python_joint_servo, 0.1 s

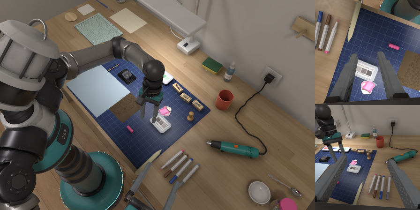R joints 34 50 0 115 -74 76 -10, 409 -136 351, 36 87 -34, 85 -45 -26, 80. L joints 63 49 -51 115 -86 103 -48, 348 130 180, -10 -27 -96, -94 34 0, 38. Torso joints 183. Camera 406 -288 975, -3 52 -86, 100 5 0
right.servo_j([0.600, 0.869, 0.005, 2.013, -1.284, 1.322, -0.169])
right.gripper.move(0.080)
left.servo_j([1.102, 0.862, -0.886, 1.999, -1.494, 1.790, -0.845])
left.gripper.move(0.038)
torso.move(0.183)

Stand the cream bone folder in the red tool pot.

right.servo_j([0.600, 0.869, 0.005, 2.013, -1.283, 1.323, -0.170])
left.servo_j([1.100, 0.749, -1.002, 1.815, -1.470, 1.743, -1.188])
